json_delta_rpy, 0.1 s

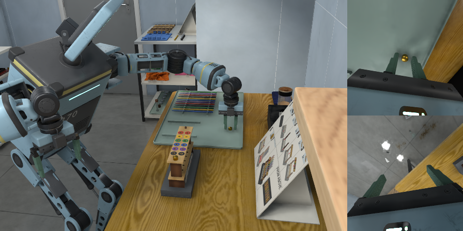R 379 -329 233, 0 0 -100, 25 97 0, 110. L 601 472 21, 0 0 -100, 94 34 0, 34. Base. Camera 1135 -871 804, -48 76 -45, 86 51 -5

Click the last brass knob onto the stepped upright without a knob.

{"left": {"position": {"x": -0.1, "y": -0.3, "z": -0.3}}}
